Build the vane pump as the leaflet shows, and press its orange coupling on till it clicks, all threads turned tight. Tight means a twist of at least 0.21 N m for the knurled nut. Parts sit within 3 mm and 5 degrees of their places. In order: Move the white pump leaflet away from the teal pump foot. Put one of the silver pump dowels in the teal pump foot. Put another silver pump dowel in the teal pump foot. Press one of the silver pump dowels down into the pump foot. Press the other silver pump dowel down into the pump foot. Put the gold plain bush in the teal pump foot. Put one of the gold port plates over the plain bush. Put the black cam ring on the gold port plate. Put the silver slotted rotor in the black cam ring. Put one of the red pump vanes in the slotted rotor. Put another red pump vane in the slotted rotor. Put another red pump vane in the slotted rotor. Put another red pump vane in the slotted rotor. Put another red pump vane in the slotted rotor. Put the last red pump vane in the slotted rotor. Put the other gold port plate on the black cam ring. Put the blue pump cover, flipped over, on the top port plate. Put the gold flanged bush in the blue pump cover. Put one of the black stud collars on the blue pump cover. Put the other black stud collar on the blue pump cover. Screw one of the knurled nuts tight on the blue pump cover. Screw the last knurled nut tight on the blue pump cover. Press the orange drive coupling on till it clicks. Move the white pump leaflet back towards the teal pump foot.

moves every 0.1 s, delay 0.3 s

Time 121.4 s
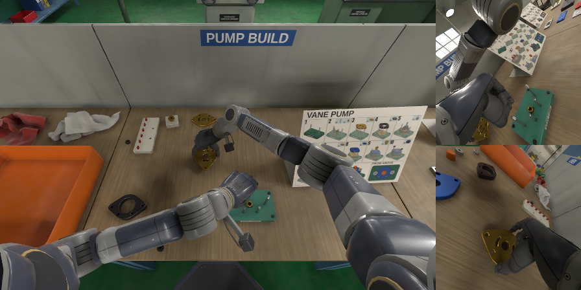C553 R484662363499600500400499500058t515498624i515596626m507545562r490542556l478541551e559594309 L517635310520596520435528430000t521456580i518454623m506456575r490460566l478461560e419621266 E500553

R510488487500510501500 L448500506496499504500i500498501
R512488486500512501500 L448500506495499504500
R513487484500513500500e527499490 L448500507495498504500
R514485483500514500500e527498489 L449500507496498504500
R514484482499515500500e526499487 L449500507496499504500
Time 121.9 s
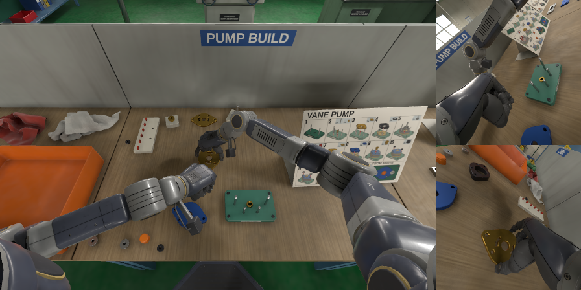C553 R489658358499600500401499516058t515498624i515596626m507545562r490542556l478541551e571596305 L487635313512598513435517426000t521456580i518453624m506456575r490460566l478461560e393604263 E500553

R514484481499516501500e523500486 L449500507496499504500
R514484481500516501500e521501485 L451500507496498504500
R514484481500516500500e518502484 L458500506496498504500
R514484482499516500500e515504484 L465500505497499503500
R514484482499515501500e513506483 L474500503498499502500e497479494
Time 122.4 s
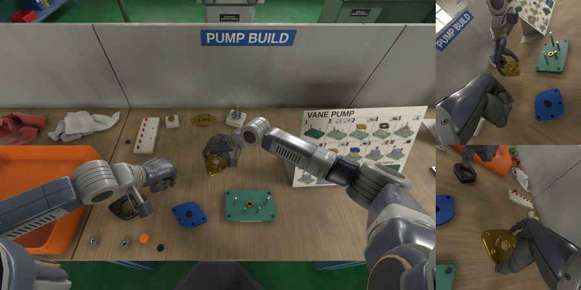C553 R496651350499600500409499541058t515498624i515596626m507545562r490542556l478541551e586596298 L461635316505600506436508424000t521456580i517452625m506456575r490460566l478461560e375577252 E500553

R515485481499515500500e511508482 L482500501498499501500e498488496
R515484481499516500500e508508483 L491499500
R514484482500516500500e506508483
R514485482500515500500e505508484
R514485482499515500500e504508485
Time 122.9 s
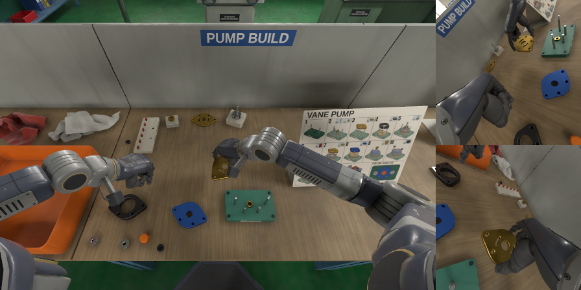C553 R504643340498600500425498566058t515498624i515596626m507545562r490542556l478541551e595599288 L443635319501600500437501422000t521456580i517452625m506456575r490460566l478461560e372561247 E500553

R515485482499516500500e502508486
R515484482500516500500e501507488
R514484482500515500500e502506490
R514485482500515500500
R515485481499516500500
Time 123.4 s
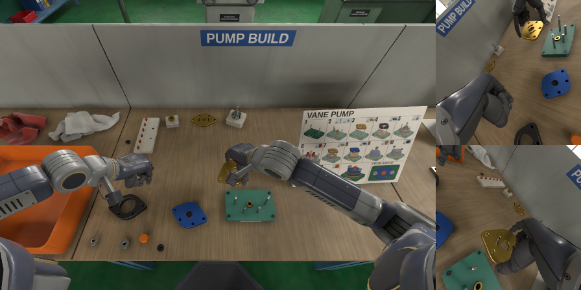C553 R513635330497600501451498587058t515498624i515596626m507545562r490542556l478541551e597605278 L442635319501600500437500422000t521456580i517452625m506456575r490460566l478461560e371560247 E500553

R515485481499516500500
R514487482500515500500
R514491482500514500500
R513502484499513499500
R511514487499511499500
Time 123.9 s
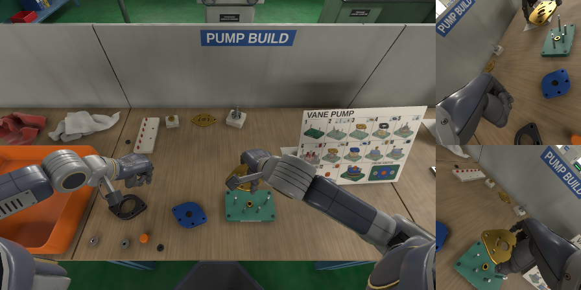C553 R520628322497600501477498597058t515498624i515596626m507545562r490542556l478541551e597608272 L442635319501600500437500422000t521456580i517452625m506456575r490460566l478461560e371560247 E500553

R507522491500507500500
R503524495500504500500
R501522497
R500518498
R501512499
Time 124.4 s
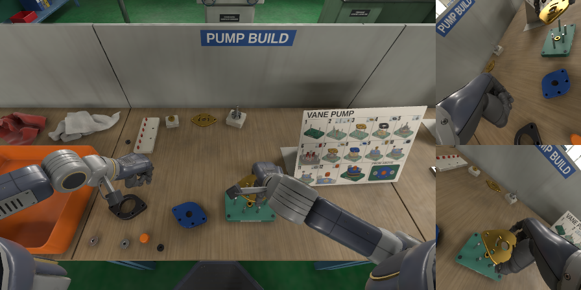C553 R526632315497600502499498600058t515498624i515596626m507545562r490542556l478541551e598611264 L442635319501600500437500422000t521456580i517452625m506456575r490460566l478461560e372560247 E500553

R501507499
R500503499
hold
hold
hold
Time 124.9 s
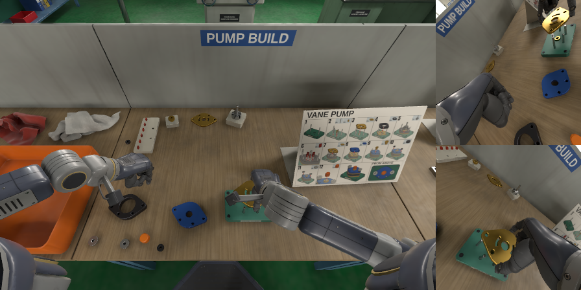C553 R526642314497600501500499600058t515498624i515596626m507545562r490542556l478541551e600610261 L442635319501600500437500422000t521456580i517452625m506456575r490460566l478461560e371560247 E500553

hold
R502501498500500501500
R503504497500500502500
R502503497
R500501498
R500501499
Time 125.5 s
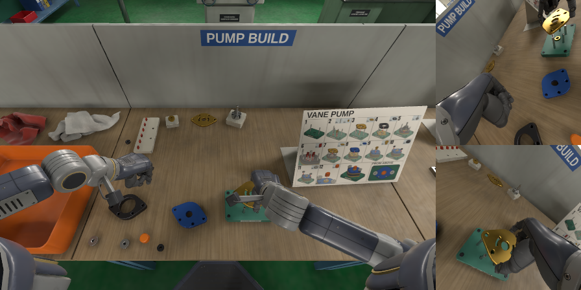C553 R527643314497600501500499600058t515498624i515596626m507545562r490542556l478541551e601610260 L442635319501600500437500422000t521456580i517452625m506456575r490460566l478461560e372560247 E500553

R500502499
R501502499
R501501499
hold
hold
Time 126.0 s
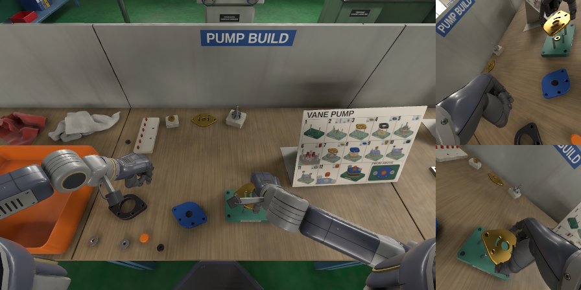C553 R527645314496600501500499600058t515498624i515596626m507545562r490542556l478541551e602609259 L442635319501600500437500422000t521456580i517452625m506456575r490460566l478461560e371560247 E500553

hold
hold
hold
R500499499
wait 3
R500502499
R500506498
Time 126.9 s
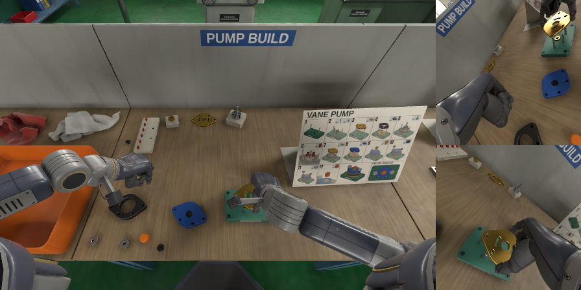C553 R527646314496600501500499600058t515498624i515596626m507545562r490542556l478541551e602609259 L442635319501600500437500422000t521456580i517452625m506456575r490460566l478461560e371560247 E500553

R501509498
R501510499
R500511499
R500511498
R501511498
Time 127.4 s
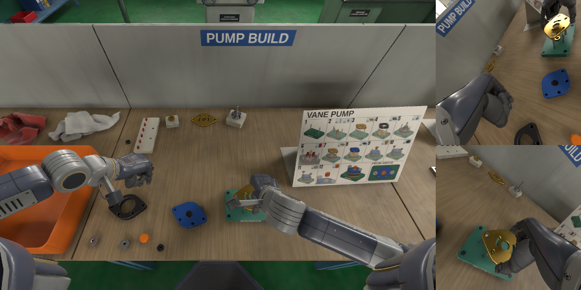C553 R527648314496600501500499600058t515498624i515596626m507545562r490542556l478541551e602608259 L442635319501600500437500422000t521456580i517452625m506456575r490460566l478461560e371560247 E500553

R501512499
R501513499
R500512499
R500510499
R500510498
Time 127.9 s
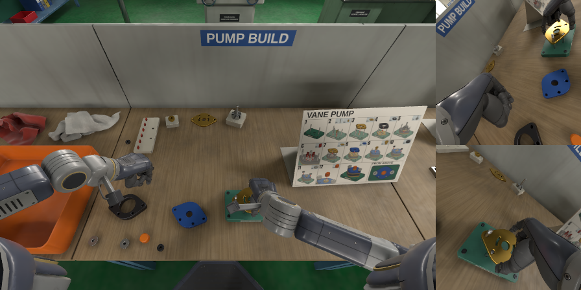C553 R527656314496600501500499600058t515498624i515596625m507545562r490542556l478541551e603608258 L442635319501600500437500422000t521456580i517452625m506456575r490460566l478461560e371560247 E500553

R501508499
R501505499
R501503499
hold
hold
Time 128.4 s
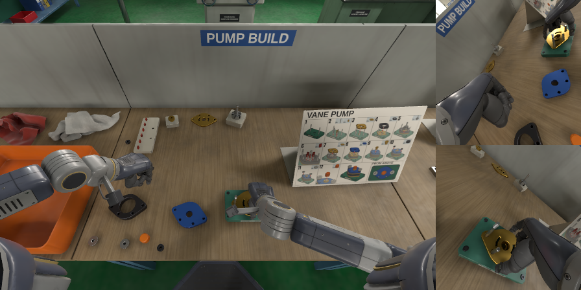C553 R527662314496600501500499600058t515498624i515596625m507545562r490542556l478542551e603608257 L442635319501600500437500422000t521456580i517452625m506456575r490460566l478461560e371560247 E500553

hold
Lt500500502i499497501
Lt499502518i499483504m499499511
Lt497519538i501463504m498488533
Lt495542539i503456500m499459546l501500500
Lt496551522i507464497m501445535
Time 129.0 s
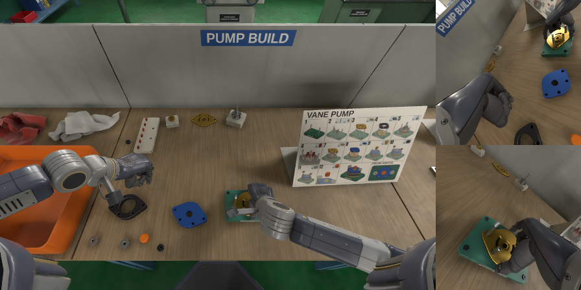C553 R527664314496600501500499600058t515498624i515596625m507545562r490542556l478542551e603609257 L442635319501600500437500422000t521456582i517449625m506456575r490460566l478461560e372560247 E500553

Li506478496m502453515
Lt499518498m502475502
hold
hold
Li500499500
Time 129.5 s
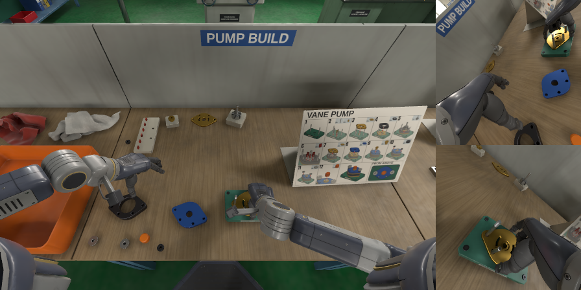C553 R527664314496600501500499600058t515498624i515596625m507545562r490542556l478542551e603609257 L442635319501600500437500422090t516505625i523398626m506403626r490460566l478461560e372560247 E500553

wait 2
Rt502528500i502473501r499501500 L500498499t500499501i500502501m500501500
R500499499t501513501i501487501 L497491497500498500500
Rt500499500i499500500r500499500 L491487495500495500500
Rt500498500i500502500r501499500 L478498492500489501500
Rt500498500i500503500 L466514488500483501500
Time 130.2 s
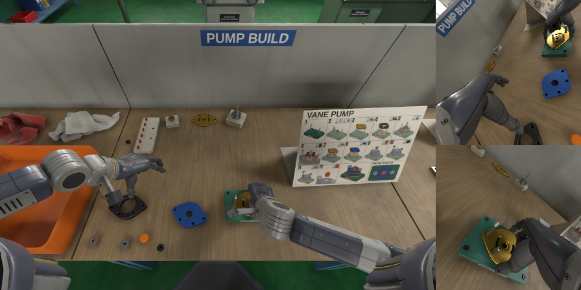C553 R527664314496600501500499600058t515498624i515596626m507545562r490542556l478542551e603609257 L442635319501600500437500422096t515512623i524394624m507394626r490460566l478461560e372560247 E500553

Rt500498500i500503500 L459525485500480500500
R501498498i500501500 L456529485500479500500
R501490499 L463529487500481500500e509513467
R501480499 L473527490500486501500e505506483
R502470501 L485523494500492501500e502505496
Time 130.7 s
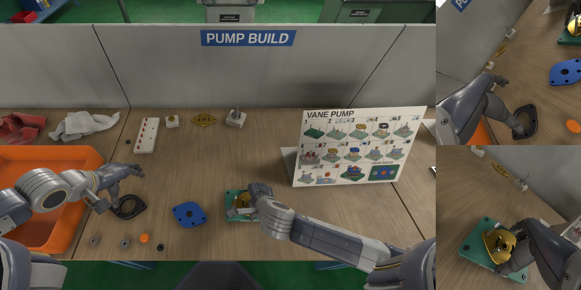C553 R527663314496600501500499600064t515494624i515601625m507545562r491542556l478542551e603609258 L425640314500600500462500408096t515510623i524396625m507395625r490460566l478461560e373563231 E500553

R505462504 L494518498e501508499
R511456510m500499504r500499502l500499501 L499510499e501507500
R518453517499500499500t500499500i500501500m500499506r499499506l501498505e504492511 Le501503500
R526457525m500500506r499499505l500499504e507488514
R531462532500500498500m499500506l501498504e510485514 L500499499
